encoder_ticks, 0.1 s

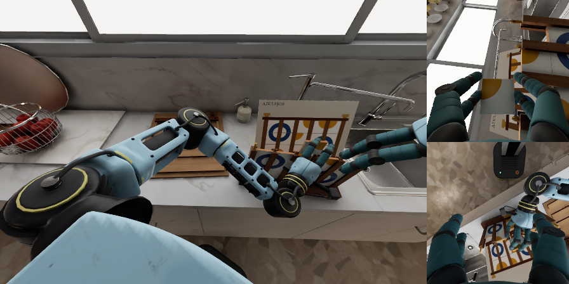R joints -37 135 68 111 -50 94 150, 380 -160 1306, 0 0 -100, 0 100 0, 112, tips 19 -66 131, 19 66 131, -19 66 131, -19 -66 131. L joints 77 9 -108 105 -23 -86 112, 525 -97 1172, 96 -26 6, 3 -10 -99, 51, tips 18 33 131, 19 -34 131, -19 -35 131, -19 35 131. Torso joints 834. Base. Head 32 49. Camera 121 40 1532, 56 35 -75, 52 -85 0
1625,3588,2824,3305,1474,3122,3756,112,19,-66,131,19,66,131,-19,66,131,-19,-66,131,2924,2148,814,3238,1786,1064,3317,51,18,33,131,19,-34,131,-19,-35,131,-19,35,131,834,0,0,2048,2407,2602

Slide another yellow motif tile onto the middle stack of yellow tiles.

1625,3588,2824,3305,1474,3122,3757,112,19,-66,131,19,66,131,-19,66,131,-19,-66,131,2920,2146,811,3235,1781,1062,3319,51,18,33,131,19,-33,131,-19,-12,126,-19,9,125,834,0,0,2048,2406,2602
